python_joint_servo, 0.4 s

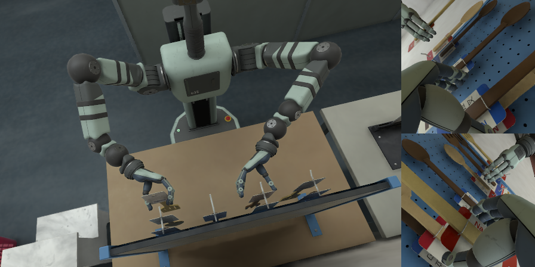R joints 163 27 -14 111 -52 3 -135, 579 -226 314, 99 3 -12, -4 100 -1, 45, tips 12 9 104, 19 70 105, 3 63 104, -10 66 102. L joints 132 42 55 111 1 17 -146, 607 63 301, 99 -6 -14, 6 100 0, 81, tips 13 11 103, 18 -89 104, 3 -90 105, -11 -90 102. Torso joints 620. Base. Camera 722 -81 1044, -42 3 -91, 22 97 -7
right.servo_j([2.841, 0.467, -0.250, 1.945, -0.912, 0.059, -2.354])
right.gripper.move(0.045)
right.move_thumb(0.012, 0.009, 0.104)
right.move_index(0.019, 0.070, 0.105)
right.move_middle(0.003, 0.063, 0.104)
right.move_ring(-0.010, 0.066, 0.102)
left.servo_j([2.305, 0.741, 0.957, 1.940, 0.016, 0.292, -2.542])
left.gripper.move(0.081)
left.move_thumb(0.013, 0.011, 0.103)
left.move_index(0.018, -0.089, 0.104)
left.move_middle(0.003, -0.090, 0.105)
left.move_ring(-0.011, -0.090, 0.102)
torso.move(0.620)
base.move(0.000, 0.000, 0.000)

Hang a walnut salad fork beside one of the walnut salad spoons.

right.gripper.move(0.030)
right.move_thumb(0.012, 0.024, 0.103)
right.move_index(0.018, 0.060, 0.104)
right.move_middle(0.003, 0.061, 0.104)
right.move_ring(-0.011, 0.063, 0.101)
left.servo_j([2.272, 0.697, 0.956, 1.843, -0.014, 0.249, -2.550])
left.gripper.move(0.078)
left.move_thumb(0.013, 0.006, 0.104)
left.move_index(0.018, -0.084, 0.105)
left.move_middle(0.003, -0.085, 0.105)
left.move_ring(-0.011, -0.085, 0.102)
